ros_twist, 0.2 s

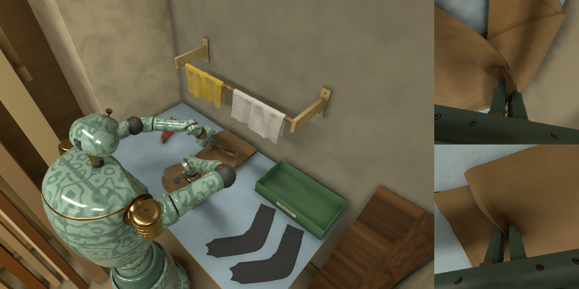R 411 -68 19, 0 0 -100, 10 99 0, 10. L 681 6 108, 52 -34 -78, 81 -8 58, 6. Base. Camera -117 -703 1158, 53 47 -70, 64 -77 -2

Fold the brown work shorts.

right_twist: {linear: {x: -0.002, y: -0.001, z: 0.002}, angular: {x: 0.00, y: 0.01, z: 0.00}}
right_gripper: {position: 0.007}
left_twist: {linear: {x: 0.000, y: 0.000, z: 0.000}, angular: {x: 0.00, y: 0.00, z: 0.00}}
left_gripper: {position: 0.004}
cmd_vel: {linear: {x: 0.000, y: 0.000}, angular: {z: 0.00}}
